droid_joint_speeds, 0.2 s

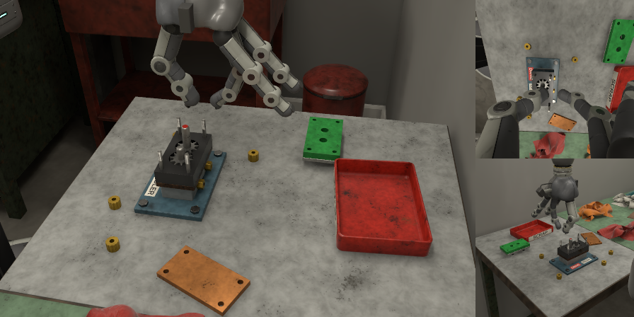R joints 1 23 9 117 -18 47 -6, 530 58 145, 1 0 -100, 99 11 1, 16, tips 0 -23 175, 30 122 159, 0 16 176, -30 118 162. Torso joints 770. Base. Camera 780 -533 512, -26 75 -60, 95 31 -3

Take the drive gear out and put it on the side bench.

[0.08, -0.10, -0.01, 0.20, 0.05, -0.11, -0.06, 0.86, 0.000, -0.008, 0.004, 0.000, 0.010, -0.010, 0.000, 0.026, 0.009, 0.000, 0.008, -0.003, 0.000, 0.000, 0.000, 0.00]
